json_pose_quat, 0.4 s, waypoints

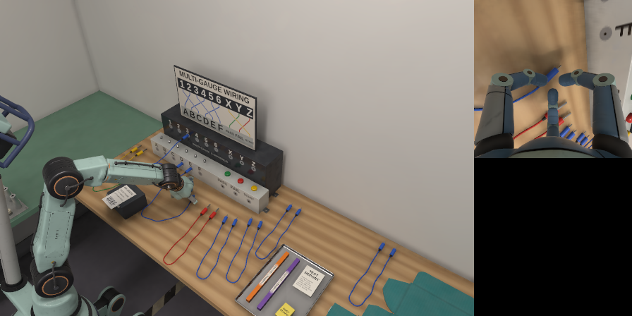R 553 -89 38, 48 16 -86, 69 -68 25, 20, tips 0 -18 132, 16 10 133, -16 9 133. Base. Camera -168 -976 1186, 58 50 -65, 64 -77 -3
{"arm": {"position": [0.553, -0.089, 0.038], "rotation": [0.027, 0.879, 0.399, 0.260], "gripper": 0.020, "thumb": [0.000, -0.018, 0.132], "index": [0.016, 0.010, 0.133], "middle": [-0.016, 0.009, 0.133]}, "base": [0.000, 0.000, 0.000]}

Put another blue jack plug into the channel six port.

{"arm": {"position": [0.562, -0.088, 0.008], "rotation": [0.023, 0.866, 0.426, 0.260], "gripper": 0.018, "thumb": [0.000, -0.016, 0.133], "index": [0.014, 0.008, 0.133], "middle": [-0.013, 0.007, 0.133]}}
